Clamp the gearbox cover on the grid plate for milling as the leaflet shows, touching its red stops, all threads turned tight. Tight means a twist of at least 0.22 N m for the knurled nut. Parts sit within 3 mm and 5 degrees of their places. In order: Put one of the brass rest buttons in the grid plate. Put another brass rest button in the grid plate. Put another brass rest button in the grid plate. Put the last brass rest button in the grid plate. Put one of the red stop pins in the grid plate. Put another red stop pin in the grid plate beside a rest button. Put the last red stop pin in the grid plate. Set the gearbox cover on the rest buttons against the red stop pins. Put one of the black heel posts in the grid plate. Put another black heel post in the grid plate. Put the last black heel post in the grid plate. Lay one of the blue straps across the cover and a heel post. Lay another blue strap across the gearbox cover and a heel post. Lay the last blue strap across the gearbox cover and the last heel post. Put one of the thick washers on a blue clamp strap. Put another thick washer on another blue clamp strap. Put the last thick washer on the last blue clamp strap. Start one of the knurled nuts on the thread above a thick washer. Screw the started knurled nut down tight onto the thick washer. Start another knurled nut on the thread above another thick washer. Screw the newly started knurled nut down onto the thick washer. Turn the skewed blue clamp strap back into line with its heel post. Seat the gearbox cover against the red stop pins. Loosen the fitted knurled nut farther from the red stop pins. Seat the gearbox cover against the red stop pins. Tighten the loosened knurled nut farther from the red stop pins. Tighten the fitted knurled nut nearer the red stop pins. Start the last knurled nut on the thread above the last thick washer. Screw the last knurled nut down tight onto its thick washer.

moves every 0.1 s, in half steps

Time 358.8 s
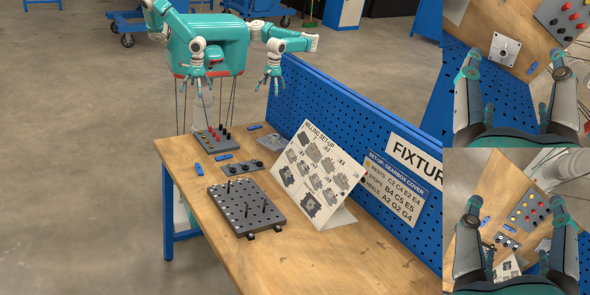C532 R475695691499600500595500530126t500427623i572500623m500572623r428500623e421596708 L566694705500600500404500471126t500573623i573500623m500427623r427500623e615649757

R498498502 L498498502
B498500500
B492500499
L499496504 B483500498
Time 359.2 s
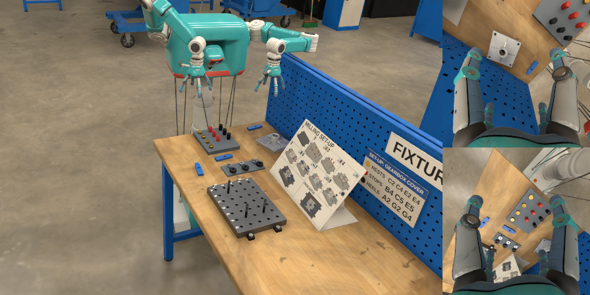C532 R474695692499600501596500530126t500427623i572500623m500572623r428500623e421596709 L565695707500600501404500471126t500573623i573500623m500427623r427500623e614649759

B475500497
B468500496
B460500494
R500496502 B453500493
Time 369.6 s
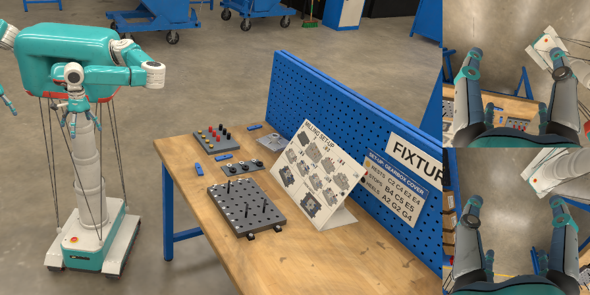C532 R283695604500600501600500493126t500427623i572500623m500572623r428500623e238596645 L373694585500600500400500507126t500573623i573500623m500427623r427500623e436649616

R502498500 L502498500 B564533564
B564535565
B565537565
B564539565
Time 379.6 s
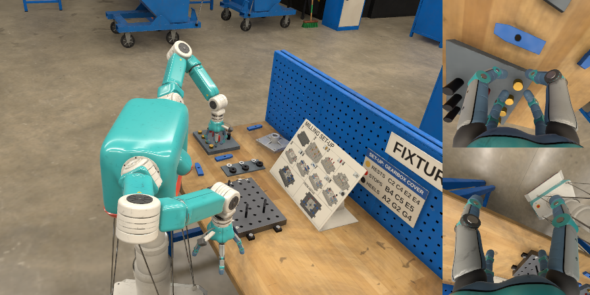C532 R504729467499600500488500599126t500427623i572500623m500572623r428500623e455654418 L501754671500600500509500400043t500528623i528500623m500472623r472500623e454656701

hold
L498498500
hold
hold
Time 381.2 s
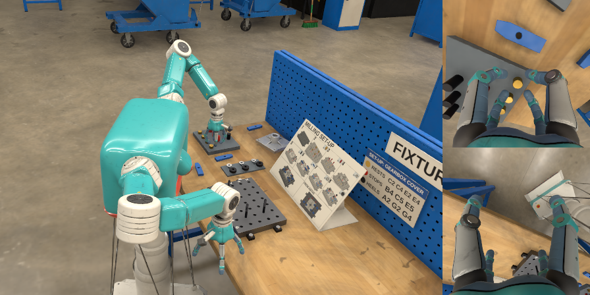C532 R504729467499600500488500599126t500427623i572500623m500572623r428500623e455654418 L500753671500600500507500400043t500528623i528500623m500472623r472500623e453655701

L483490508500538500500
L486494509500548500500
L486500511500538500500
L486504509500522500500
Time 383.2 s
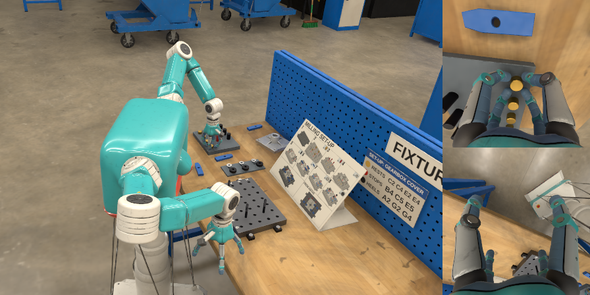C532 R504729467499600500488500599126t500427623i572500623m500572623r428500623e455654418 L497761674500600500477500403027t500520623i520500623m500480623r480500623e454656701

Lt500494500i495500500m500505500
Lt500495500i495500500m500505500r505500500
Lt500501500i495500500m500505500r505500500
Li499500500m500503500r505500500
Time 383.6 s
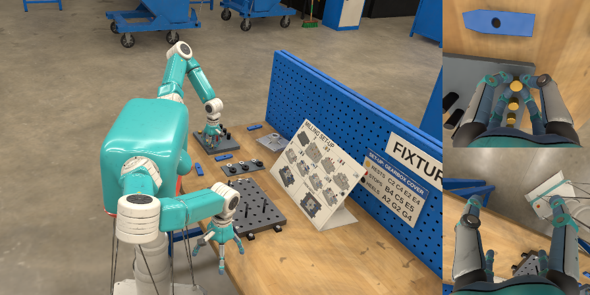C532 R504729467499600500488500599126t500427623i572500623m500572623r428500623e455654418 L497761674500600500477500403020t500517624i516500624m500484624r484500624e454656701

Lt500496498i496500498m500504498r503500498
Lt500491497i489500495m500510495r510500495
Lt500489496i487500493m500512493r512500493
hold
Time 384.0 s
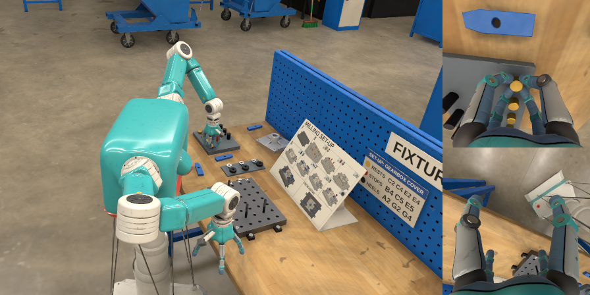C532 R504729467499600500488500599126t500427623i572500623m500572623r428500623e455654418 L497761674500600500477500403017t500516623i516500623m500485623r485500623e454656701

Lm500512494
hold
hold
L498490500
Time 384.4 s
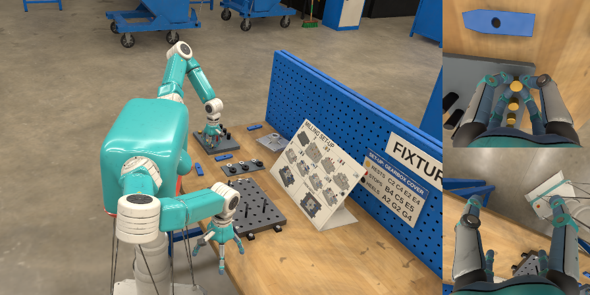C532 R504729467499600500488500599126t500427623i572500623m500572623r428500623e455654418 L497761674500600500477500403017t500516623i516500623m500485623r485500623e454656701

L500482500
L502468500
L506458492
L524450472
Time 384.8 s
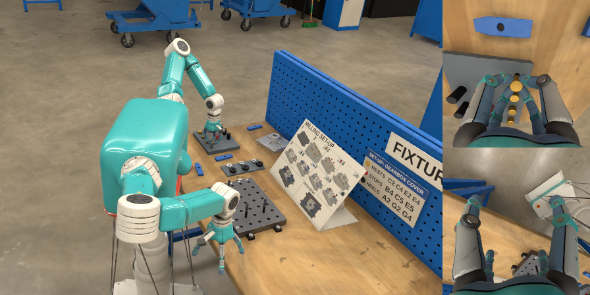C532 R504729467499600500488500599126t500427623i572500623m500572623r428500623e455654418 L498754673500600500477500403017t500516623i516500623m500485623r485500623e452652700

L544452449500502500500
L563462426t500490495i486499493m500513493r512499494
L574474411500502500500t500489494i485499492m500515492r514499493
L578486402500504500500t500488494i483499491m500516491r515499492e612612513
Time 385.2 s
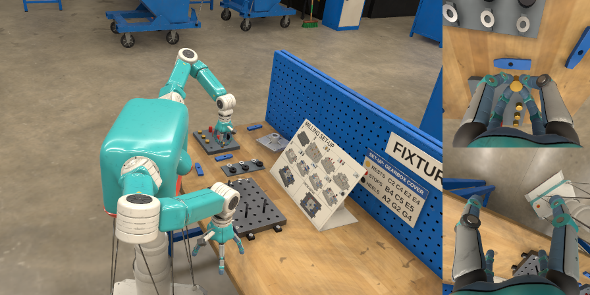C532 R504729467499600500488500599126t500427623i572500623m500572623r428500623e455654418 L512747656500600500475500403017t500515623i515500623m500485623r485500623e462665704

L575494397i483499492r515499492e627612491
L568496392500504500500i484499492r515499492
L559498390498504500500i484499492r515499492
L552498387500504498500t500488494i484499491r515499492
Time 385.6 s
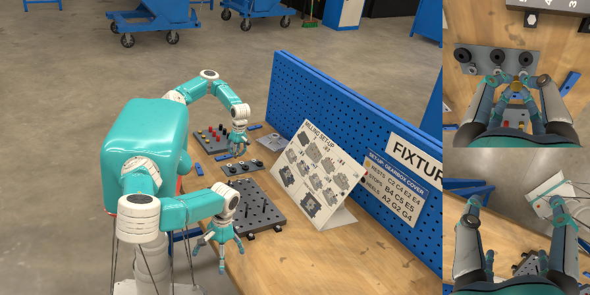C532 R504729467499600500488500599126t500427623i572500623m500572623r428500623e455654418 L526747633499600500472500404016t500515623i515500623m500486623r485500623e489687698

L545498383500504498500i484499491r515499492
L533498377500504500500i484498491r515498492
L523498376500504500500i484498492r515498492
L512498374i484498492r515498492
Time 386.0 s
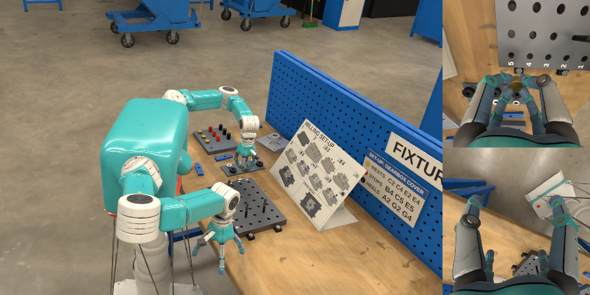C532 R504729467499600500488500599126t500427623i572500623m500572623r428500623e455654418 L534747607500600501470500405016t500515623i515500623m500486623r485500623e512698679

L504498374500504498500i484498492m499516492r515498492
L494496376i484498491r515498492
L488496376498504500500i484498491r515498492
L482498377498504500500i484498491r515498492
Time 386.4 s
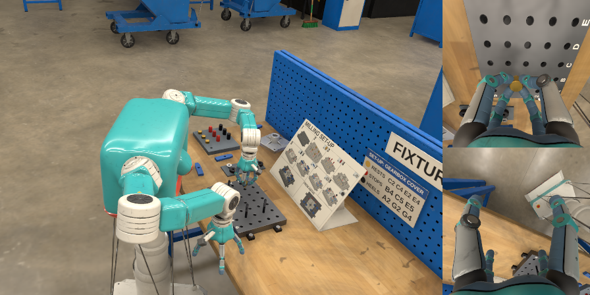C532 R504729467499600500488500599126t500427623i572500623m500572623r428500623e455654418 L533747580500600500467500406016t500515623i515500623m500486623r485500623e525702654

L476500378500504500500i484498491r515498492
L474506389i484498491m499516491r515498492
L478514404500502498500t500487493i484498491m499516491r515498492
L486524438498502498500i484498491m499516491r515498492
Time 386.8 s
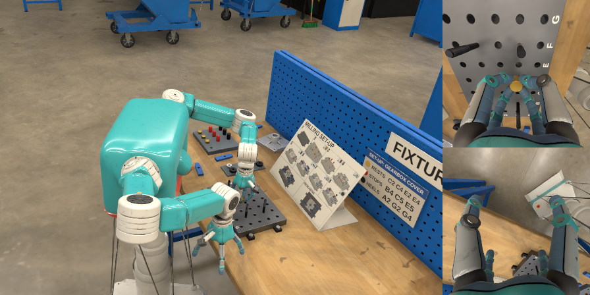C532 R504729467499600500488500599126t500427623i572500623m500572623r428500623e455654418 L528750557500600501465501406016t500515623i515500623m500486623r485500623e529703630

L491526469i484498492m499516492r515498493
L495516489i484497492m499516492r515497493
L497504497i484497492m499516492r515497493
Li484497491m499516491r515497492
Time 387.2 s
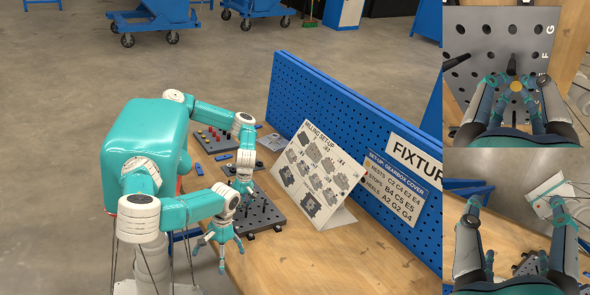C532 R504729467499600500488500599126t500427623i572500623m500572623r428500623e455654418 L528753555500600500465500406016t500515623i515500623m500485623r485500623e528705626

Li484497491m499516491r515497492
Li484497491m499516491r515497492
L503502503i484497492m499516492r515497492
L507508505i484497492m499516492r515497492
L507508503i484497492m499516492r515497492
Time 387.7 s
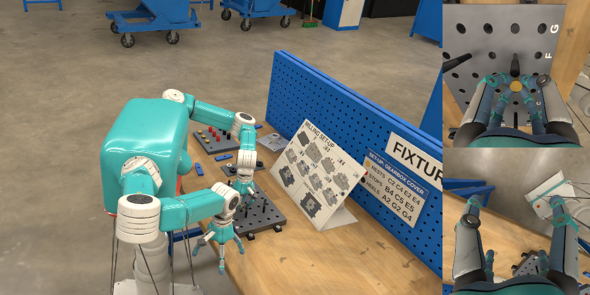C532 R504729467499600500488500599126t500427623i572500623m500572623r428500623e455654418 L529755555500600500465500406016t500515623i515500623m500485623r485500623e528706627

L502508502i484497491m499516491r515497492
L498510500i484497491m499516491r515497492
L498514500i484497491m499516491r515497492
L498516500i484497492m499516492r515497492
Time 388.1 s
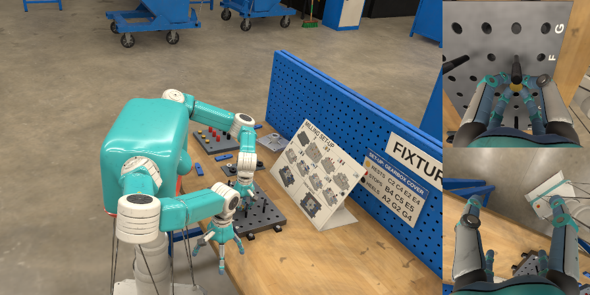C532 R504729467499600500488500599126t500427623i572500623m500572623r428500623e455654418 L529758555500600500465500406016t500515623i515500623m500486623r485500623e528707627

L498514500i484497492m499516492r515497492
L498508500i484497492m499516492r515497492
Li484497492m499516491r515497492
Li484497492m499516491r515497492
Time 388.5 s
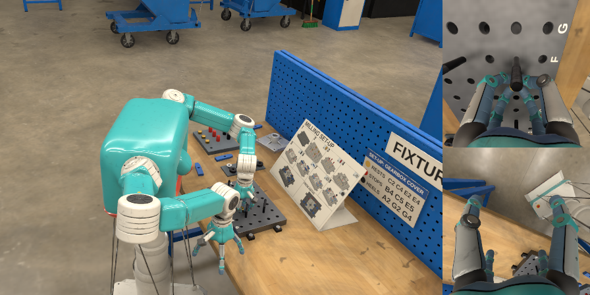C532 R504729467499600500488500599126t500427623i572500623m500572623r428500623e455654418 L529759555500600500465500406016t500515623i515500623m500485623r486500623e528708627

Li484497491m499516491r515497492
Lt500490495i488497494m499512494r511497494
L498498500t500497498i496499498m500504498r504499498
Lt500501500i501500500m500499500r499500500
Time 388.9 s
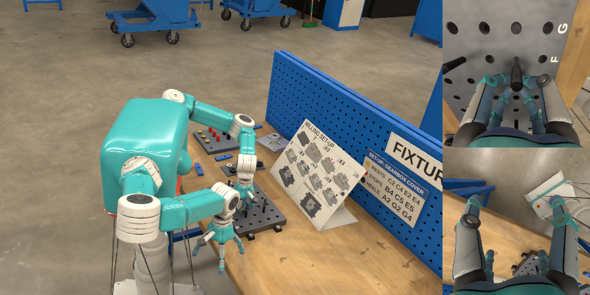C532 R504729467499600500488500599126t500427623i572500623m500572623r428500623e455654418 L529759555500600500465500406018t500516623i516500623m500485623r485500623e528708627

L498496500t500502500i502500500m500498500r498500500
Lt500503500i503500500m500497500r497500500
Lt500504500i504500500m500496500r496500500
Lt500511500i511500500m500489500r489500500
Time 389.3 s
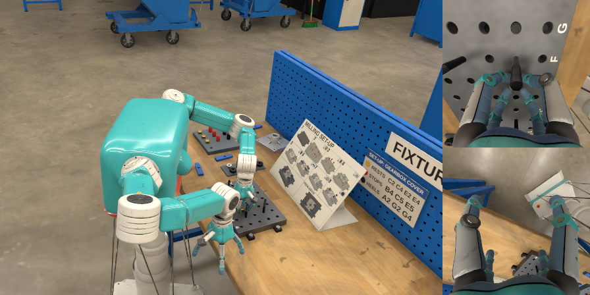C532 R504729467499600500488500599126t500427623i572500623m500572623r428500623e455654418 L529759555500600500465500406025t500520623i519500623m500481623r482500623e528708627

L500496500t500509500
L500490500i507500500
L499474504
L501458514t500501500i501500500m500498500r498500500
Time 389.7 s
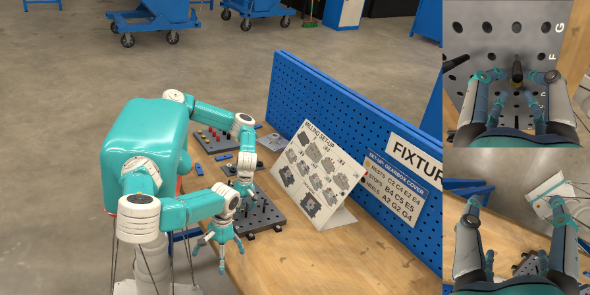C532 R504729467499600500488500599126t500427623i572500623m500572623r428500623e455654418 L529756556500600500465500406042t500528623i528500623m500473623r473500623e528707628

L506452544
L512458577
L514472608
L514486624
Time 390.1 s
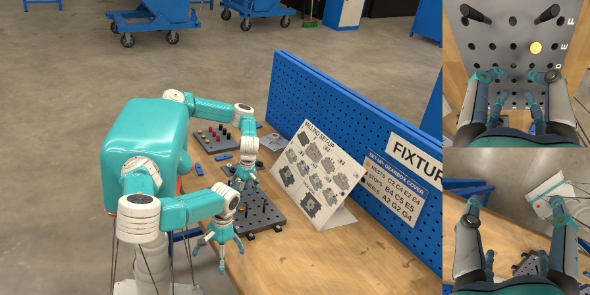C532 R504729467499600500488500599126t500427623i572500623m500572623r428500623e455654418 L532748574500600500465500406043t500528623i528500623m500472623r472500623e528702642

L512492633
L508496634
L502498633
L495498632
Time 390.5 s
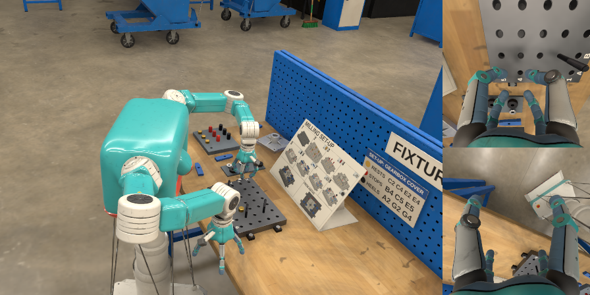C532 R504729467499600500488500599126t500427623i572500623m500572623r428500623e455654418 L533748603500600500465500406043t500528623i528500623m500472623r472500623e518699670

L487498630
L479498630
L468498630
L459496626
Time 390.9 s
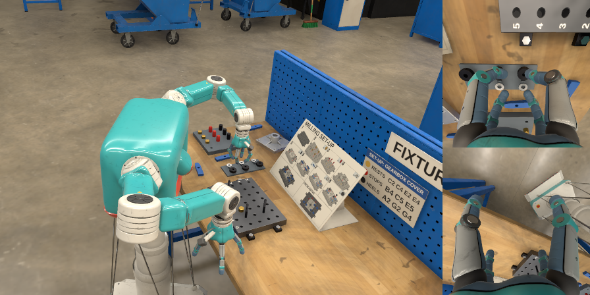C532 R504729467499600500488500599126t500427623i572500623m500572623r428500623e455654418 L527748631500600500465500406043t500528623i528500623m500472623r472500623e497691693

L450496622
L441498620
L435498618
L428496615
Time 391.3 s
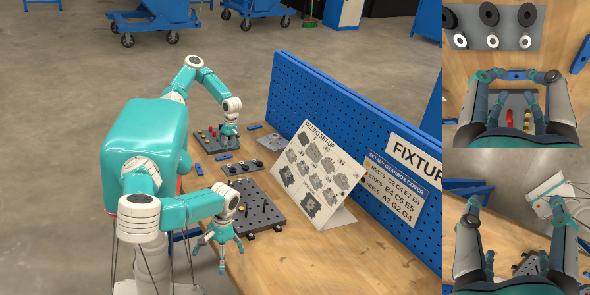C532 R504729467499600500488500599126t500427623i572500623m500572623r428500623e455654418 L514748657500600500465500406043t500528623i528500623m500472623r472500623e470673704

L423496610
L420498607
L420504598502502500500e421408459
L426510589e442438462
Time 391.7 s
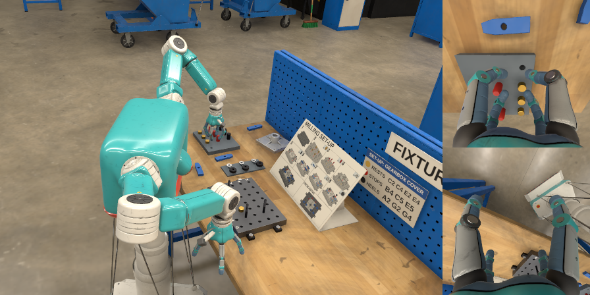C532 R504729467499600500488500599126t500427623i572500623m500572623r428500623e455654418 L497749678500600500464500407043t500528623i528500623m500472623r472500623e448649698

L447518563500500500500
L468522538
L485516516
hold
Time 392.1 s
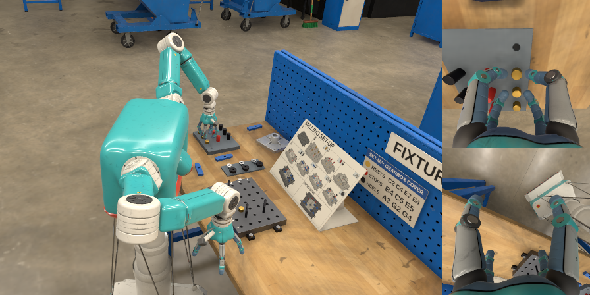C532 R504729467499600500488500599126t500427623i572500623m500572623r428500623e455654418 L491753685500600500465500407043t500528623i528500623m500472623r472500623e445645695

hold
L500498500
L500500500t500496500i495500500m500504500r504500500
L500508500m500505500r505500500
